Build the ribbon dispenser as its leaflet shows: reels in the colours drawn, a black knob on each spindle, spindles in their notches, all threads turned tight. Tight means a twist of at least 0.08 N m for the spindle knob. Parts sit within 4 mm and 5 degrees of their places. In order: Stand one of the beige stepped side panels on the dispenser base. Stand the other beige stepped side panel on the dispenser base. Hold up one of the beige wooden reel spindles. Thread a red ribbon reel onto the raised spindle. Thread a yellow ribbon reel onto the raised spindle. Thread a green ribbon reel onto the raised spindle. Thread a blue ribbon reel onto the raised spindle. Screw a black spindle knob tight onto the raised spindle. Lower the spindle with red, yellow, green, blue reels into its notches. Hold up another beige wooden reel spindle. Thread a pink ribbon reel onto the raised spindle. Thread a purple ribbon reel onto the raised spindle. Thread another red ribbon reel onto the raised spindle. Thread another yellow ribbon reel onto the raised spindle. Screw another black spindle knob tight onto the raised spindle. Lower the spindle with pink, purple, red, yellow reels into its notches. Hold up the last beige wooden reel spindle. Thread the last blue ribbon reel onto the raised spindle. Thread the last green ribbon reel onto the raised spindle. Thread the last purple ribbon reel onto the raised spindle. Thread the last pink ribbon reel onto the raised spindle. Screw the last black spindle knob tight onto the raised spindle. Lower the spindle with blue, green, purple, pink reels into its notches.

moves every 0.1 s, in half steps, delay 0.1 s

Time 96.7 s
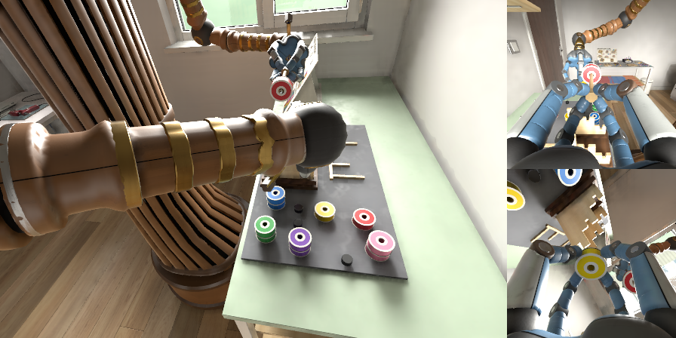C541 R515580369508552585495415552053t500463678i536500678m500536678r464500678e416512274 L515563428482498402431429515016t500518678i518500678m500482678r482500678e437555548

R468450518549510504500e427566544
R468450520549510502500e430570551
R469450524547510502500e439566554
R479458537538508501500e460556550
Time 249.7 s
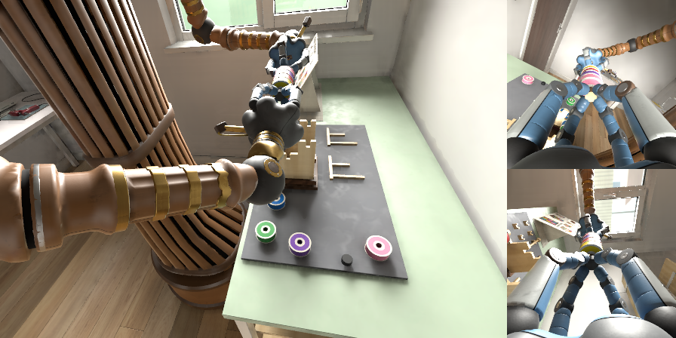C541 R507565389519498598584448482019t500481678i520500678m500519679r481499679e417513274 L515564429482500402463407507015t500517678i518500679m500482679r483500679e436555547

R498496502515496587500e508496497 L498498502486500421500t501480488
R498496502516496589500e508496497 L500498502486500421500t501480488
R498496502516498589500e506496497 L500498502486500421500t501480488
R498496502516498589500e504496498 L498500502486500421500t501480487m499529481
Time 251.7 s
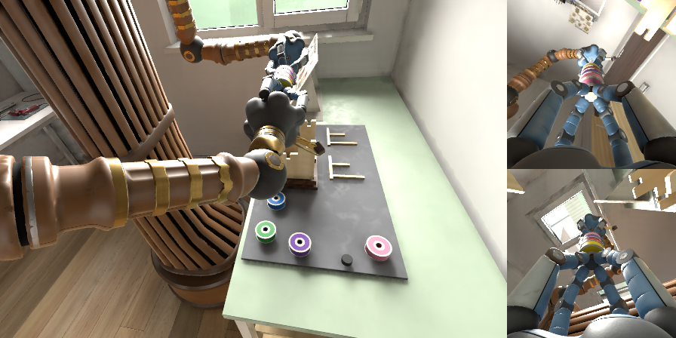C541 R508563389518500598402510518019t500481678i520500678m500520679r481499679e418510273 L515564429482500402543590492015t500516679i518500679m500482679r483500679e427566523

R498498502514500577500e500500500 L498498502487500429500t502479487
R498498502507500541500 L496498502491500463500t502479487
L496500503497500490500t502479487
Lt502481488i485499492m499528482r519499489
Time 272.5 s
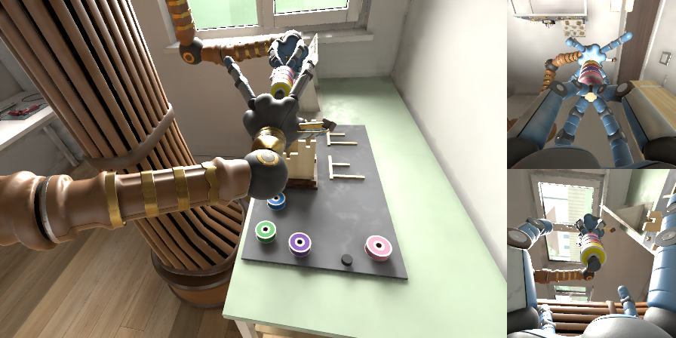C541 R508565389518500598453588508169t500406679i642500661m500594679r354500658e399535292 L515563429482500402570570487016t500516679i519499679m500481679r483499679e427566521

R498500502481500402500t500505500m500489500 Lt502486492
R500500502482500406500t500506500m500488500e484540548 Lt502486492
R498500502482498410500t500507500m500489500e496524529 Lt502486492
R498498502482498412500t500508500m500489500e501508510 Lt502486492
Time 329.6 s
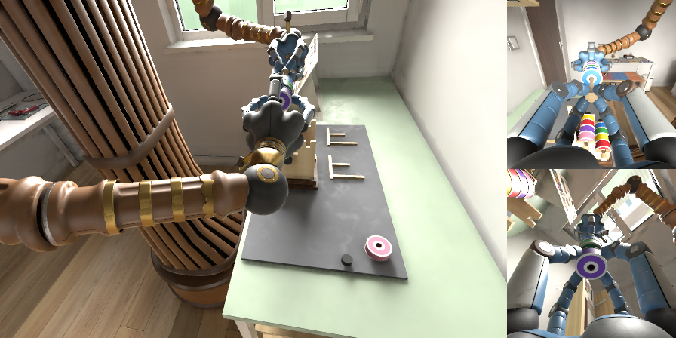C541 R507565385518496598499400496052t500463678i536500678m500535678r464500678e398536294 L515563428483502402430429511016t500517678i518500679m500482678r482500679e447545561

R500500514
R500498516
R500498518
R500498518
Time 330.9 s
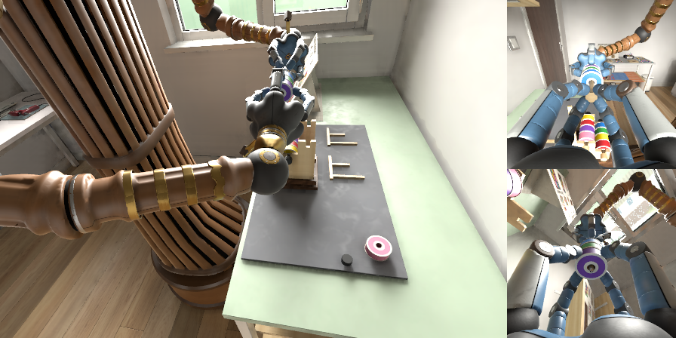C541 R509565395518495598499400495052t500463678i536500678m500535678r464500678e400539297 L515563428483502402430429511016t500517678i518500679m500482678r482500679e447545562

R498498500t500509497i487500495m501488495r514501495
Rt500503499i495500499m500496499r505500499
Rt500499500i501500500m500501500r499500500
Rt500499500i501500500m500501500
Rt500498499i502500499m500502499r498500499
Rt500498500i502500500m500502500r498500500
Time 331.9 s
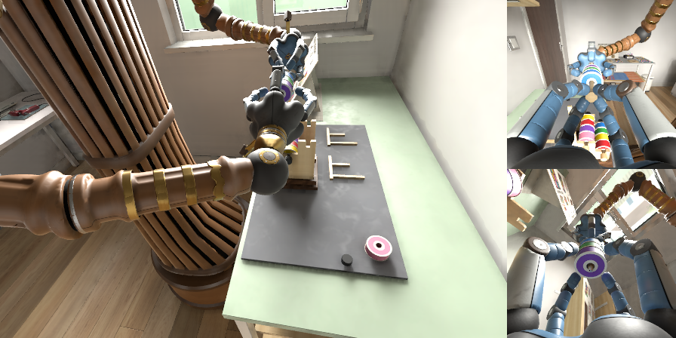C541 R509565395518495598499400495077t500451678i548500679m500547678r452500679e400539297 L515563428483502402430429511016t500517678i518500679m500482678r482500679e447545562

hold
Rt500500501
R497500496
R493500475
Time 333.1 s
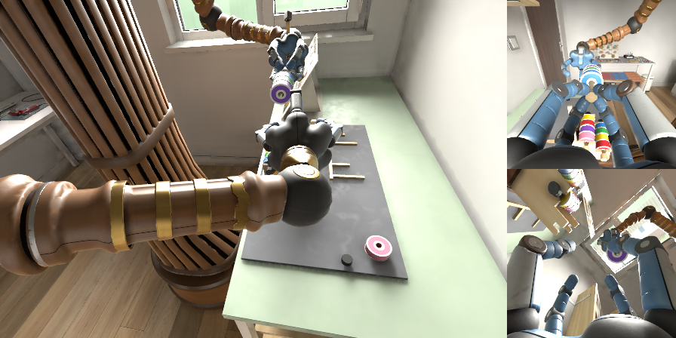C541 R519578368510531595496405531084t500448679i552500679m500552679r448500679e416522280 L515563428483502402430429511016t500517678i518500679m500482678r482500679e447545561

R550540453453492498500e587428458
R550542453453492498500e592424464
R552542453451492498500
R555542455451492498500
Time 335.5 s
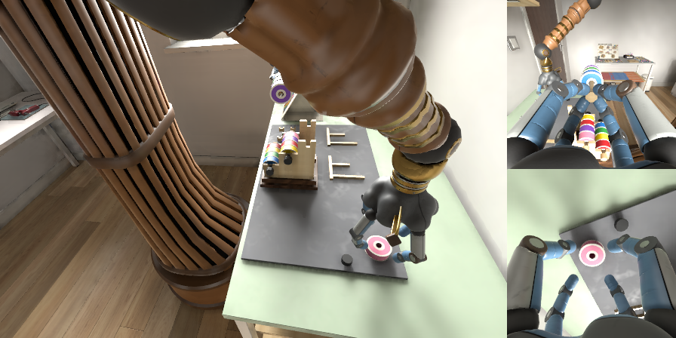C541 R561633328500600500475500597076t500453679i549500679m500549679r452500679e488495294 L515563428483502402430429511016t500517678i518500679m500482678r482500679e446545562

R500538500t500506500i495500500m500496500r505500500
R498530502t500506500i495500500m500496500r505500500
R496520501t500506500i495500500m500496500r505500500
R498510500t500506500i495500500m500496500r505500500 Li475501484r522501487
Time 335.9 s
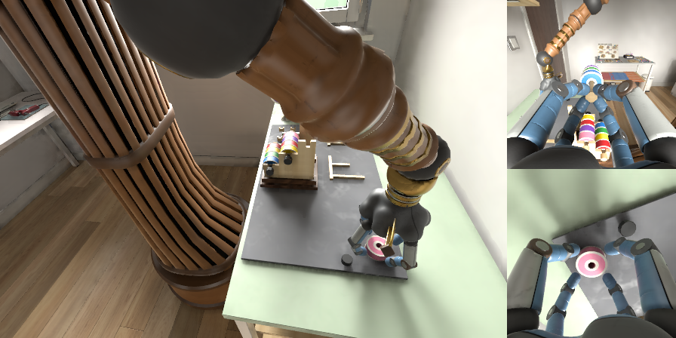C541 R561640328500600500475500597065t500460679i543500679m500544679r457500679e488501297 L515563428483502402430429511016t500517678i518500679m500482678r482500679e447545562

Rt500506500i495500500m500496500r505500500
Rt500506500i495500500m500496500r505500500
Rt500506500i495500500m500496500r505500500
Rt500506500i495500500m500496500r505500500
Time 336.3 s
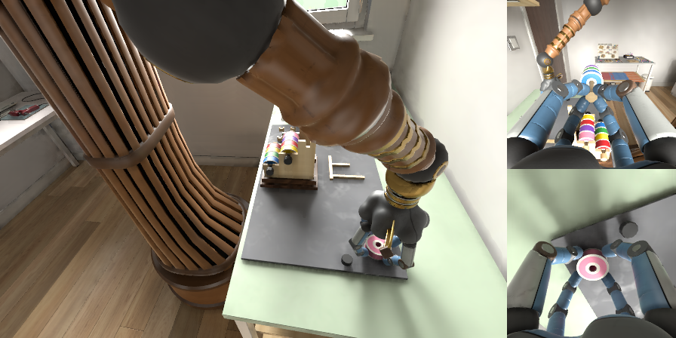C541 R561640328500600500475500597054t500466680i538500679m500540679r463500679e488501297 L515563428483502402430429511016t500517678i518500679m500482678r482500679e446545562

Rt500500499i500501500m500501500r505500500
Rt500504498i495500498m500495498r504500498
R496496503t500509495i488500495m500488495r511500495
R498474500t500514494i482500492m500482493r516500492e505482495
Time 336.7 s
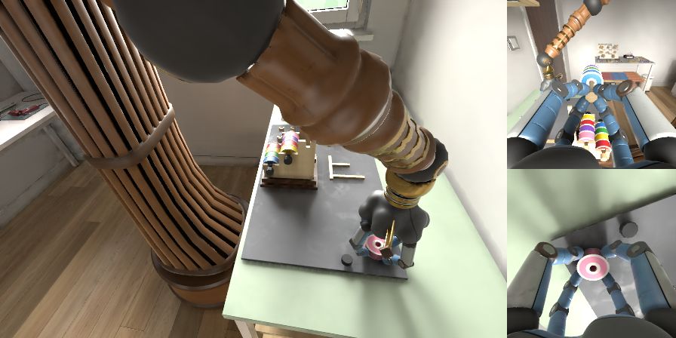C541 R561640328500600500475500597053t500468679i537500679m500540679r464500679e488501297 L515563428483502402430429511016t500517678i518500679m500482678r482500679e447545562

R498448500t500514494i481500492m500481493r517500492e502462484
R492426503504500501500e492452471
R485416510512502500500e479454460
R470416520524506501500t500512495e453466448
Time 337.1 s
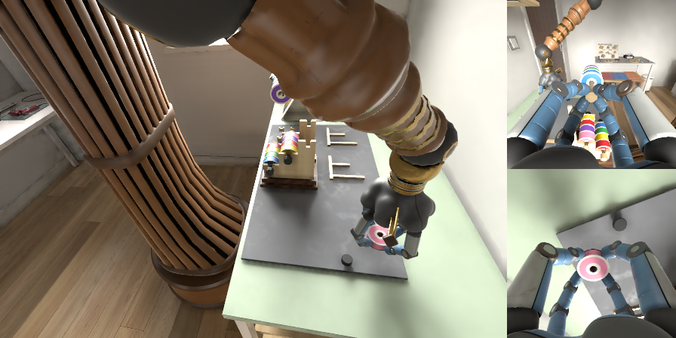C541 R560626329501600503476497597051t500469679i536500678m500539678r465500678e486490290 L515563429482502402430429511016t500517678i518500679m500482678r482500679e446545562

R454424530537508503500i482499493e430488443
R446434537545508502500e414510445
R445442539547508502500
R445446541549508504500
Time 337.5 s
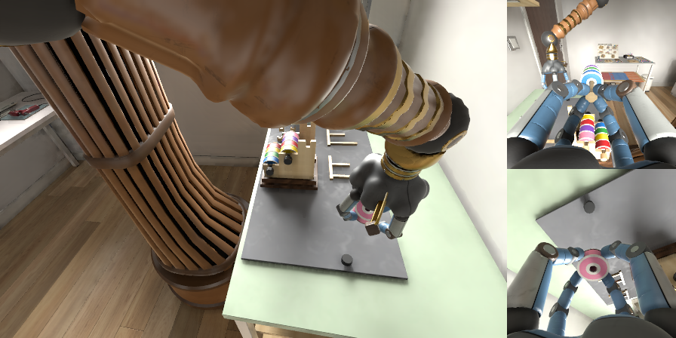C541 R549611338501595532482469593051t500469679i536500679m500539678r465500678e468490277 L515563428482502402430429511016t500517678i518500679m500482678r482500679e446545562

R445446541549510504500
R445446541549510502500e407552482
R445446543549508502500e406556490
R443448544549508502500e407564500
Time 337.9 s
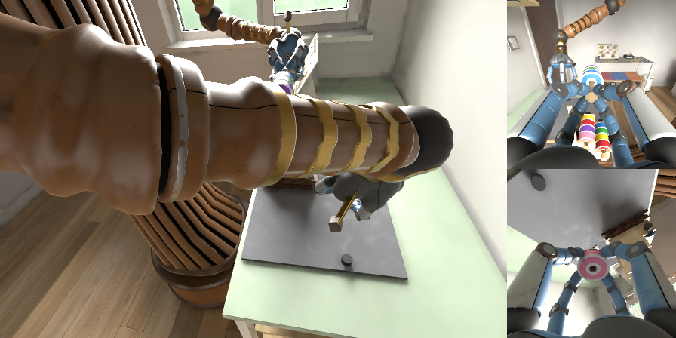C541 R538598348503578562488438578051t500469679i536500679m500539678r465500678e446499272 L515563428483502402430429511016t500517678i518500679m500482678r482500679e447545562

R443448544549510502500e409568510
R443448544549510502500e412568518
R443450544549508502500e417570525
R443448546549508502500e420570533
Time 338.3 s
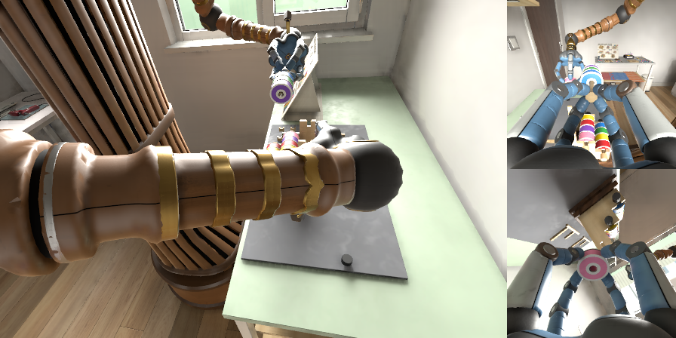C541 R526587358507552585494415553051t500469679i536500679m500539678r465500678e425513275 L515563428482502402430429511016t500517678i518500679m500482678r482500679e447545562

R445448545549508504500e420568539
R443450546549508502500e423566544
R444450548549508502500
R446450549547508502500
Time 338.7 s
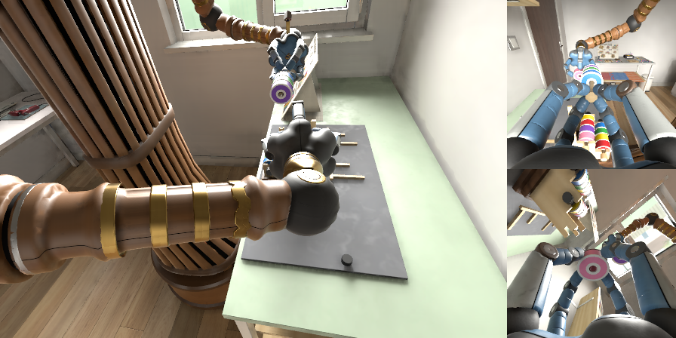C541 R514574368513520597498402521051t500468679i536500679m500539678r465500678e407526283 L515563428482502402430429511016t500517678i518500679m500482678r482500679e447545562

R450452553545508502500
R467464557534506502500e460544548
R483478559520502499500e486528530
R496490549
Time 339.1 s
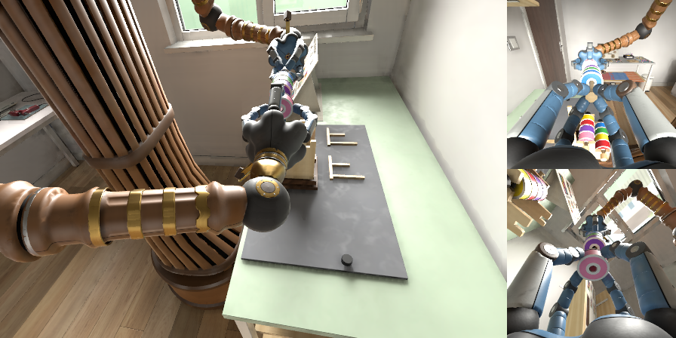C541 R507566380518497598499400497051t500468679i536500679m500539678r465500678e397535293 L515563428483502402430429511016t500517678i518500679m500482678r482500679e447545562

R503494538504500499500
R501498522
hold
hold
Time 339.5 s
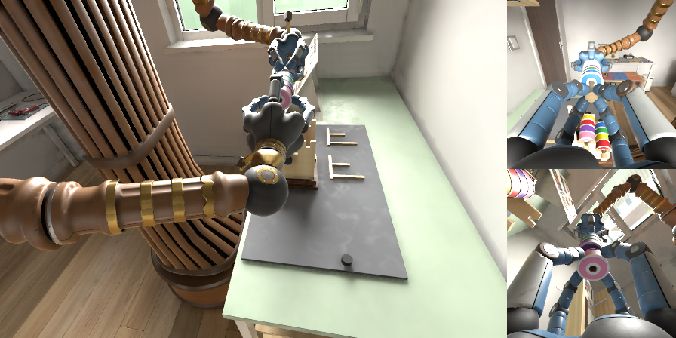C541 R507565385518495598499400495051t500468679i536500679m500539678r465500678e397537296 L515563428482502402430429511016t500517678i518500679m500482678r482500679e447545562

hold
hold
hold
R498504502
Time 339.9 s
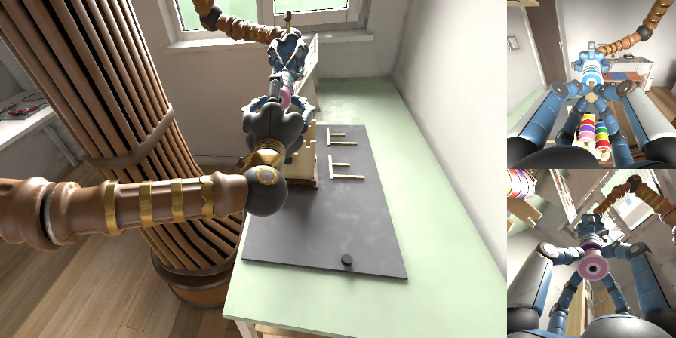C541 R507565384518495598499400495051t500468679i536500679m500539678r465500678e397537295 L515563428483502402430429511016t500517678i518500679m500482678r482500679e447545562

R498510502502498500500
R499506506
R499500510
R500498514
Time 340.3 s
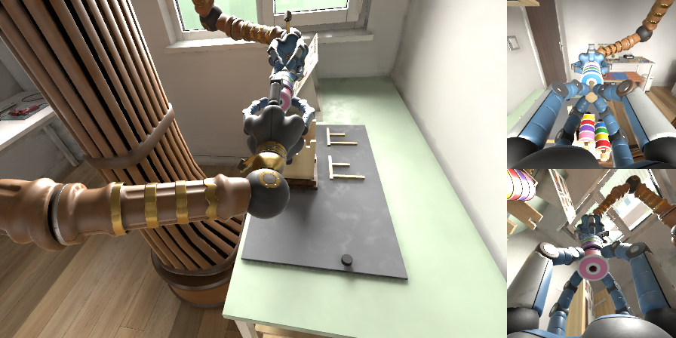C541 R507567386517494598499400494051t500468679i536500679m500539678r465500678e398539297 L515563428483502402430429511016t500517678i518500679m500482678r482500679e447545562

R500498516
R500498516
R500498518
R503496522i481500492r516500494e508502501
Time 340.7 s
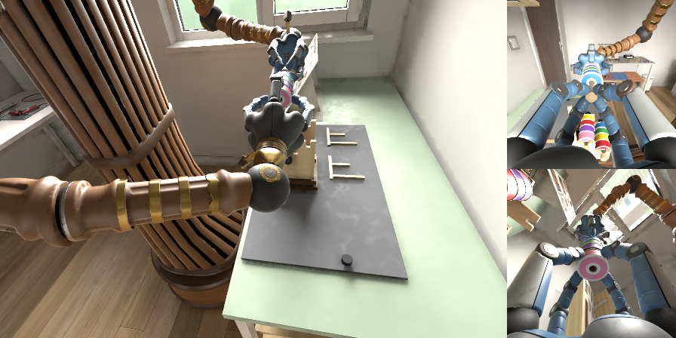C541 R508567389517494598499400494051t500468679i536500679m500539678r465500678e399540298 L515563428483502402430429511016t500517678i518500679m500482678r482500679e447545562

R503496524e510502501
R501498526e508504503
R502498528e509508505
R504496530e509508507
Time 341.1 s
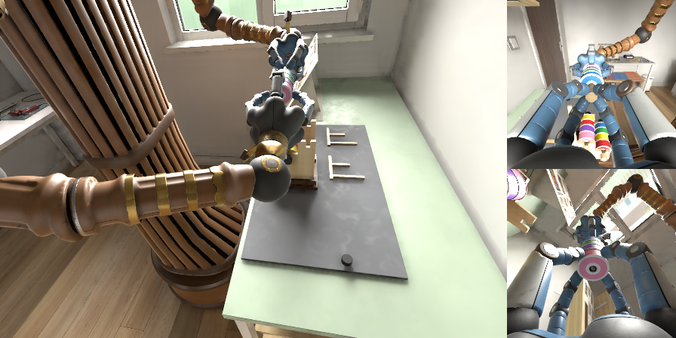C541 R509566395517494598499400494051t500469679i536500679m500539678r465500679e401541298 L515563428483502402430429511016t500517678i518500679m500482678r482500679e447545562

R502496528e509506507
R500498518e506504503
hold
hold
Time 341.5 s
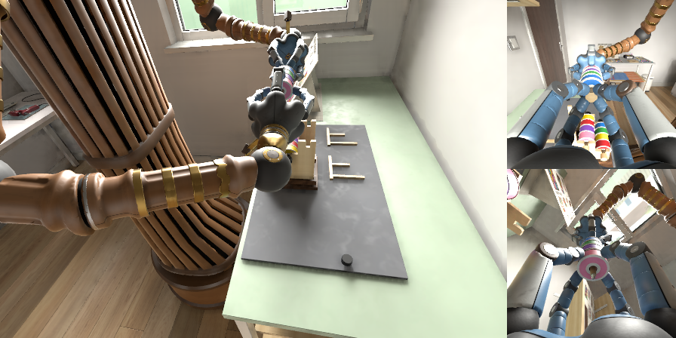C541 R510566399517494598499400494051t500469679i536500679m500539678r465500679e402542299 L515563429483502402430429511016t500517678i518500679m500482678r482500679e447545562

hold
hold
Rt500509496i486500494m501486495r512500495
Rt500503499i495500498m500495498r504500498
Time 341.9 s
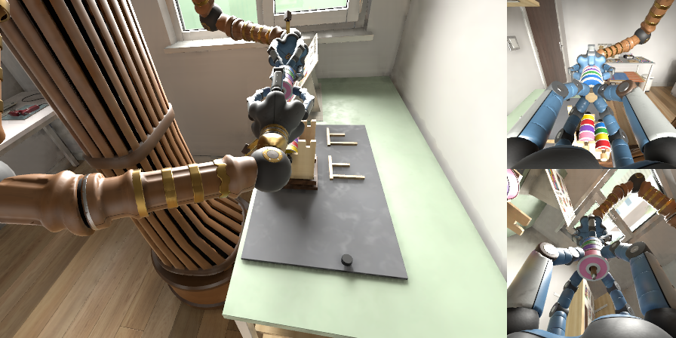C541 R510566398517494598499400494051t500468679i536500679m500539678r465500679e402542299 L515563428483502402430429511016t500517678i518500679m500482678r482500679e447545562

Rt500499500i501500500m500501500r499500500
Rt500499500i501500500m500501500r499500500
Rt500498500i502500500m500502500r498500500
Rt500498500i502500500m500502500r498500500
Rt500493500i505500500m500505500r495500500
Rt500491500i506500500m500506500r494500500
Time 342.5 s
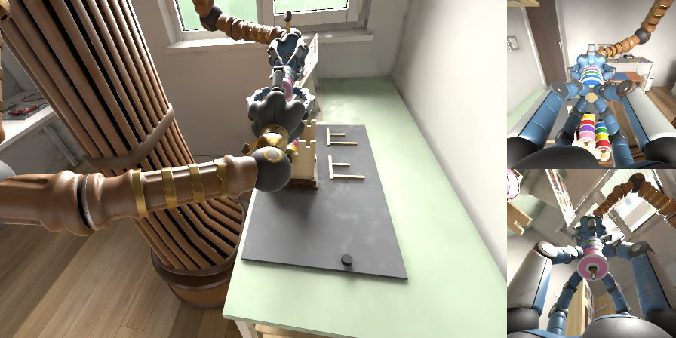C541 R510566398517494598499400494060t500464679i540500679m500543679r461500679e402542299 L515563428483502402430429511016t500517678i518500679m500482678r482500679e447545562

Ri504500500m500504500
Rm500501500
R497498496m500498500
R493500475m500497500
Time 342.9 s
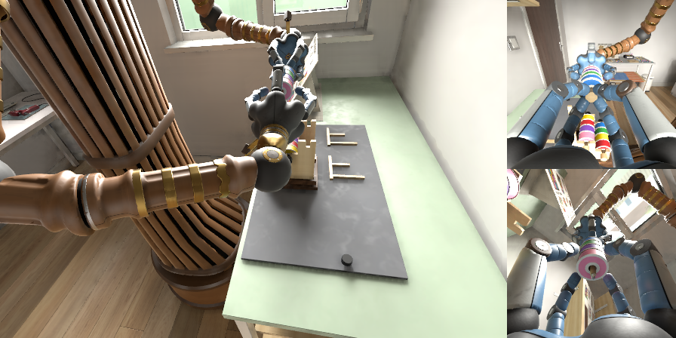C541 R510566398517494598499400494070t500457679i544500679m500546679r457500679e402542299 L515563428483502402430429511016t500517678i518500679m500482678r482500679e447545562

R489504447
R486506425498500500500e486480482
R489508417494498499500e494470471 L496498501501500504500
R506522419479494497500e522460455 L498498500506500528500
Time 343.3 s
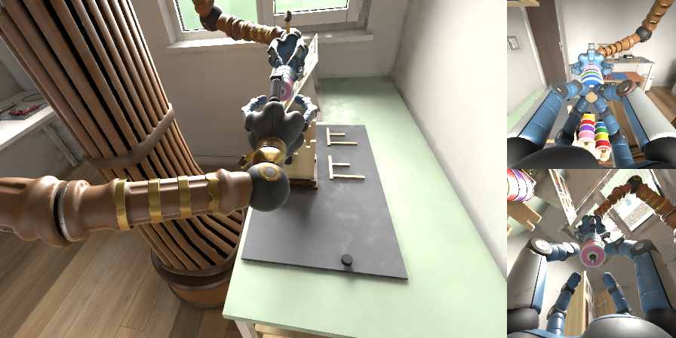C541 R508567383517496598499400496068t500457679i544500679m500544679r456500679e398537295 L515563429482502402431429511016t500517678i518500679m500482678r482500679e447544562

R521536429463488495500e551448441 L498498500509498555500e527476523
R532542437455486494500e566438437 L500500502511498565500
R535542443453486494500 L500500502511498567500e518484514
R533542445451488494500 L498498502511498567500e504498501
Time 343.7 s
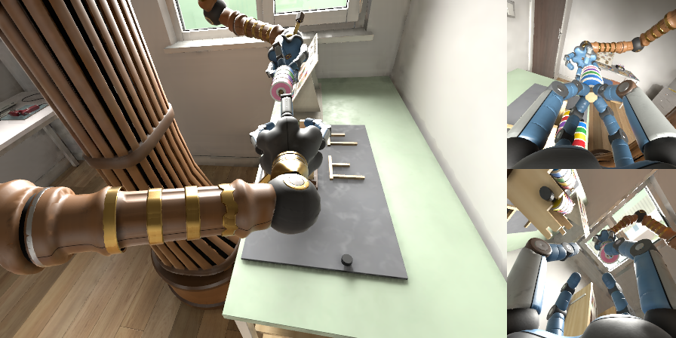C541 R514578368508526596494404527068t500457679i544500679m500544679r456500679e411524282 L515563428482503402470405503016t500517678i518500679m500482678r482500679e452539566

R531540446451488494500 L496496503511498565500e493506493
R531540446451488492500 L496498503511498565500e500502498
R533542447451488492500 L496500503511498567500e502502498
R533544447451488494500 L498500502511498567500e506498501
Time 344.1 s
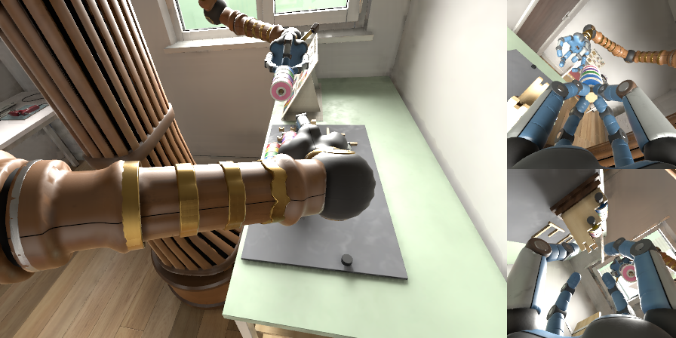C541 R521588355501559581485420558068t500457679i544500679m500544679r456500679e426509273 L515563428482502402521403494016t500517678i517500679m500482678r482500679e452540566

R533542447451488494500 L500498502511498565500e502500498
R533542447451488494500 L498498502511498565500e497508492
R532542449451486492500 L496498503511498567500e499504496
R532544449451486492500 L496498501511500567500e504502498
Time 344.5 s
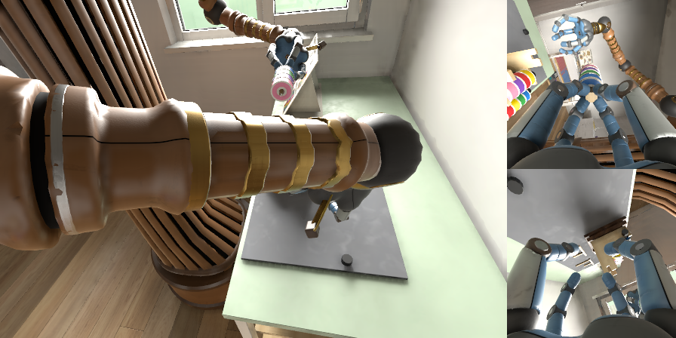C541 R529600342497584555475446580068t500456679i544500679m500544679r456500679e443495270 L515563428483502402567427487016t500517678i517500678m500482678r482500679e452540566

R532544449451488492500 L498498500511500565500e506500499
R532544449451488494500 L498498502511498565500
R532546449451488494500 L498498502510498561500
R530558450453488492500 L498498502507500537500
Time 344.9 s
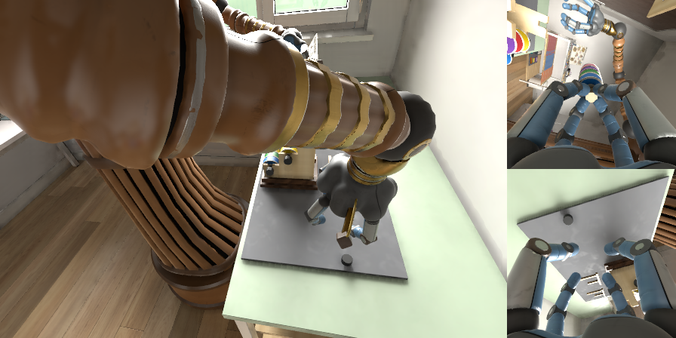C541 R537611329497598522464479591068t500456679i544500679m500544679r456500679e460486272 L515563428483502402593469483016t500517678i517500678m500482678r482500679e455537568

R525570456457488494500 L496498502502500512500
R513572472471494496500
R503564490488498498500 L496498501
R496540499
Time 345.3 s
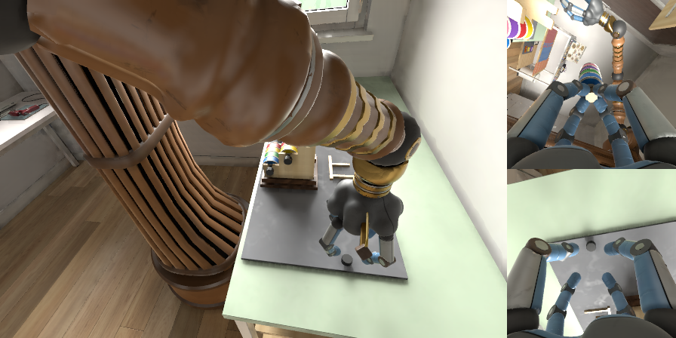C541 R541626322500600501459499591068t500456679i544500679m500544679r456500679e470491279 L515563429482502402595474483016t500517678i517500678m500482678r482500679e455536569

Li475500484m500519489r523502486
hold
hold
hold
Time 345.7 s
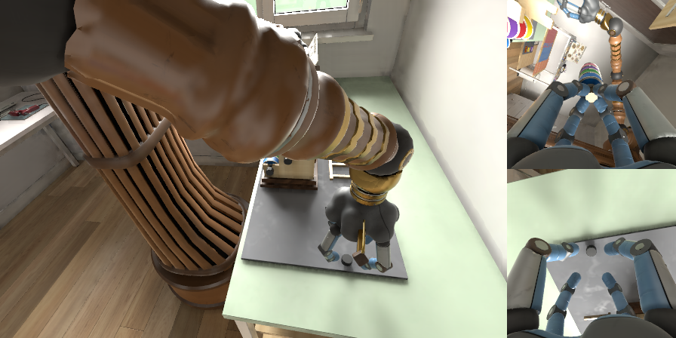C541 R541627322500600500459500591068t500456679i544500679m500544679r456500679e470492279 L515563428482502402595474483016t500517678i517500678m500482678r482500679e455536569

hold
L498498502
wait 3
R498516502t500506500i494500500m500495500r506500500e511510511 L498498502
R498534502i489500500m500489500r511500500
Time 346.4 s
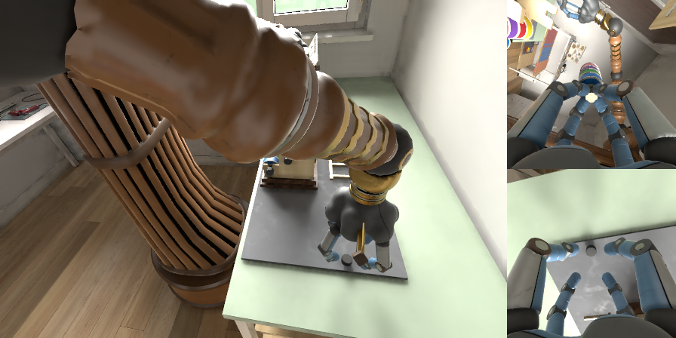C541 R541628322500600500459500591067t500457679i544500679m500544679r457500679e471493280 L515563429482502402595474483016t500517678i517500678m500482678r482500679e455536569

R500538502t500506500i494500500
R500532500t500506500i494500500m500495500r505500500
R498528500t500503499i497500499m500498499r502500499 Li476501485
R498524500t500506498i490500497m500493497r508500497e495532511
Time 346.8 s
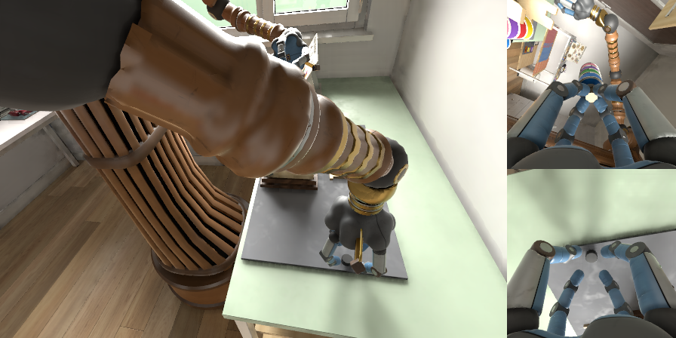C541 R541636322500600501459499591050t500465679i535500679m500534679r466500679e471498283 L515563429482502402595474483016t500517678i517500678m500482678r482500679e455536569

R498520502t500502499i497500499m500498499r503500499e487536510
R498514500t500506498i493500497m500493497r507500497e489530509
R498506500t500499501i503500502m500502502r497500502e495516507
Rt500501500i497500500m500498500r502500500e501508504
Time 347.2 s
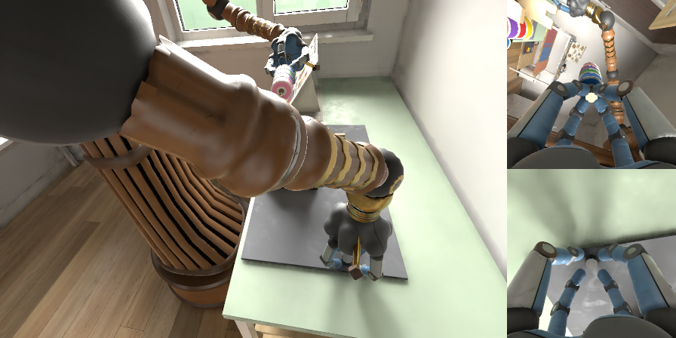C541 R541640322500600501459499591039t500470677i528500677m500529676r472500676e469504284 L515563429482502402595474483016t500517678i517500678m500482678r482500679e455536569

Rt500497501i504500502m500504502r495500502
Rt500498501i503500501r497500501
Rt500501501i499500501m500500501r500500501
Rt500504501i496500501m500497501r504500501
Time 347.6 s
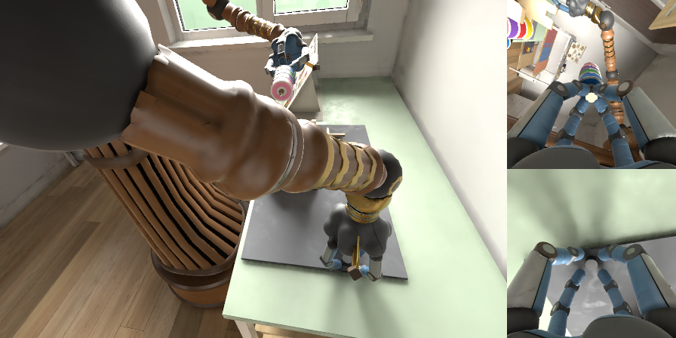C541 R541641322500600500459500591045t500467679i531500679m500532678r468500678e469504284 L515563429482502402595474483016t500517678i517500678m500482678r482500679e455536569

Rt500505500i495500500
Rt500505500i494500500m500495500r505500500
Rt500506500i494500500m500495500r506500500
Rt500505500i494500500m500495500r506500500
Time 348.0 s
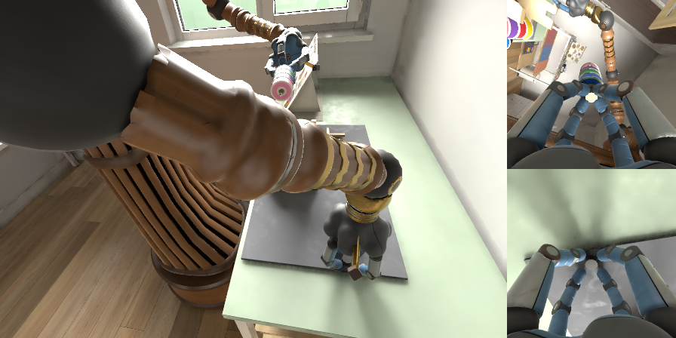C541 R541641322500600500459500591035t500473679i526500679m500528679r473500679e469504284 L515563429482502402595474483016t500517678i517500678m500482678r482500679e455536569

Rt500506500i494500500m500495500r506500500
Rt500506500i494500500m500494500r506500500
Rt500506500i496500500m500494500r503500500 Lt499484491r524501486
Rt500500499i499500499m500494500r501500499
